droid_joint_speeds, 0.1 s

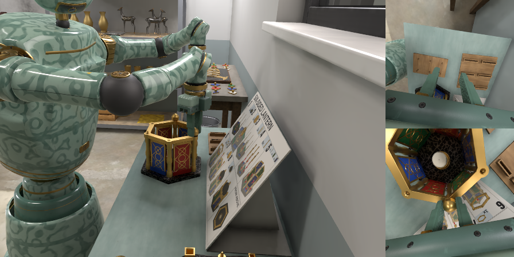R joints 103 7 -83 82 125 -117 -42, 537 20 155, 0 1 -100, 41 91 1, 25. L joints 93 67 -58 115 148 -142 -163, 471 341 221, 0 0 -100, 100 8 0, 41. Torso joints 183. Base. Camera 709 -824 516, -19 91 -38, 98 22 3

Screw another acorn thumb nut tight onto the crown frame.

[0.31, -0.02, -0.42, -0.04, 0.13, 0.44, 1.96, 0.83, 0.00, 0.00, 0.00, 0.00, 0.00, 0.00, 0.00, 0.62, 0.000, 0.000, 0.000, 0.00]
